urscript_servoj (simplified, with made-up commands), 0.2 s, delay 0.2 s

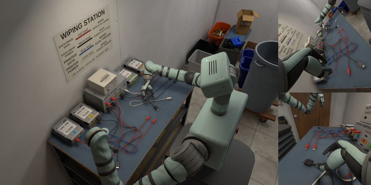R joints 47 38 -25 65 146 -122 10, 457 -185 59, -65 22 -73, 32 95 0, 20, tips 12 17 104, 13 62 105, 5 36 62. L joints 33 52 16 117 135 -136 22, 416 314 233, 15 8 -99, -42 91 1, 11, tips 13 -23 104, 13 -56 105, 5 -37 62. Torso joints 289. Base. Camera -24 697 1132, 38 -59 -71, -84 -54 0
right: servoj([0.8246, 0.6551, -0.4436, 1.1387, 2.5443, -2.1378, 0.1659])
right: rq_move(191)
right: set_thumb([0.012, 0.017, 0.104])
right: set_index([0.013, 0.062, 0.105])
right: set_middle([0.005, 0.036, 0.062])
left: servoj([0.5775, 0.8990, 0.2741, 2.0385, 2.3642, -2.3714, 0.3896])
left: rq_move(220)
left: set_thumb([0.013, -0.023, 0.104])
left: set_index([0.013, -0.056, 0.105])
left: set_middle([0.005, -0.037, 0.062])
set_torso([0.289])
set_base([0.000, 0.000, 0.0000])

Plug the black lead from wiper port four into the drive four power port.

right: servoj([0.8210, 0.6508, -0.4557, 1.1455, 2.5479, -2.1480, 0.1641])
left: set_index([0.012, -0.056, 0.105])
set_base([0.000, 0.000, 0.0003])
